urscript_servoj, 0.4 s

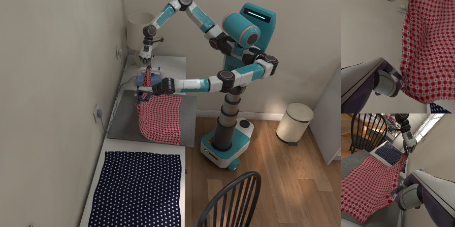R joints -11 129 -5 99 -22 37 128, 495 -396 297, 0 0 -100, 81 58 0, 0, tips 22 47 119, 21 61 122, 7 36 87, -9 31 82, -19 33 74. L joints 96 -5 -91 31 118 -37 -75, 758 -161 289, 62 -12 -78, -2 99 -17, 0, tips 23 -48 118, 21 -63 123, 7 -36 87, -9 -31 79, -19 -32 72. Torso joints 405. Camera 1374 751 1309, -48 -51 -71, -74 68 2
servoj([-0.1886, 2.2470, -0.0927, 1.7291, -0.3812, 0.6513, 2.2378]) # right
rq_move(255) # right
set_thumb([0.022, 0.047, 0.119]) # right
set_index([0.021, 0.061, 0.122]) # right
set_middle([0.007, 0.036, 0.087]) # right
set_ring([-0.009, 0.031, 0.082]) # right
set_little([-0.019, 0.033, 0.074]) # right
servoj([1.6812, -0.0940, -1.5963, 0.5453, 2.0610, -0.6422, -1.3092]) # left
rq_move(255) # left
set_thumb([0.023, -0.048, 0.118]) # left
set_index([0.021, -0.063, 0.123]) # left
set_middle([0.007, -0.036, 0.087]) # left
set_ring([-0.009, -0.031, 0.079]) # left
set_little([-0.019, -0.032, 0.072]) # left
set_torso([0.405])

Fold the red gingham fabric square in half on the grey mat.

servoj([-0.3036, 2.1955, -0.0495, 1.6653, -0.3867, 0.6210, 2.1769]) # right
set_thumb([0.022, 0.050, 0.117]) # right
set_index([0.021, 0.059, 0.122]) # right
set_ring([-0.009, 0.031, 0.081]) # right
set_little([-0.018, 0.033, 0.075]) # right
servoj([1.6039, -0.1225, -1.6536, 0.5631, 1.9605, -0.4089, -1.2021]) # left
set_thumb([0.023, -0.054, 0.115]) # left
set_index([0.021, -0.059, 0.122]) # left
set_ring([-0.009, -0.031, 0.078]) # left
set_little([-0.018, -0.033, 0.072]) # left
